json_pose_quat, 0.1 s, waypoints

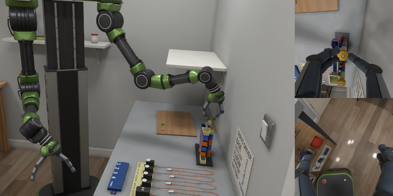R 488 -168 810, 50 0 -87, 0 -100 0, 126, tips 0 -88 137, 12 87 139, -12 87 139. L 534 647 1003, -3 -5 -100, 58 82 -6, 19, tips 0 18 144, 12 -18 146, -12 -17 146. Base. Camera 1577 -265 1556, -84 42 -33, 43 90 5
{"right": {"position": [0.488, -0.168, 0.810], "rotation": [0.002, 0.966, 0.001, 0.258], "gripper": 0.126, "thumb": [0.000, -0.088, 0.137], "index": [0.012, 0.087, 0.139], "middle": [-0.012, 0.087, 0.139]}, "left": {"position": [0.534, 0.647, 1.003], "rotation": [0.008, -0.303, -0.953, 0.030], "gripper": 0.019, "thumb": [0.000, 0.018, 0.144], "index": [0.012, -0.018, 0.146], "middle": [-0.012, -0.017, 0.146]}, "base": [0.000, 0.000, 0.000]}

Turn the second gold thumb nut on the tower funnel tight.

{"right": {"position": [0.489, -0.169, 0.810], "rotation": [0.000, 0.964, 0.004, 0.265], "index": [0.012, 0.088, 0.138], "middle": [-0.012, 0.088, 0.138]}, "left": {"position": [0.533, 0.647, 1.003], "rotation": [0.007, -0.248, -0.968, 0.031], "gripper": 0.022, "thumb": [0.000, 0.019, 0.144], "index": [0.012, -0.020, 0.146], "middle": [-0.012, -0.020, 0.146]}}
